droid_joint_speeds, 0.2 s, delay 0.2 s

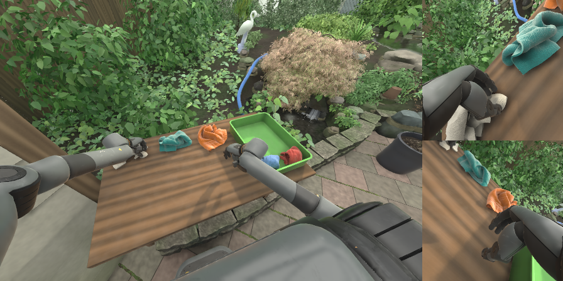R joints -8 42 -19 120 22 -60 24, 490 -266 70, 0 0 -100, 98 18 0, 45, tips 17 16 124, 26 77 125, 6 78 125, -15 78 121. L joints 73 37 -110 59 72 -16 45, 737 182 36, 0 0 -100, -95 30 0, 30, tips 17 -24 124, 26 -70 125, 6 -70 125, -15 -69 121. Torso joints 706. Base. Camera 125 -26 681, 64 -23 -73, -33 -94 0

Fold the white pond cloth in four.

[0.01, 0.00, 0.00, -0.01, 0.00, 0.00, 0.00, 0.53, 0.000, 0.000, 0.000, 0.000, 0.000, 0.000, 0.000, 0.000, 0.000, 0.000, 0.000, 0.000, -0.05, -0.10, 0.00, -0.15, 0.14, 0.03, -0.14, 0.69, 0.000, 0.000, 0.000, 0.000, 0.000, 0.000, 0.000, 0.000, 0.000, -0.001, -0.006, -0.001, 0.000, 0.000, 0.000, 0.00]
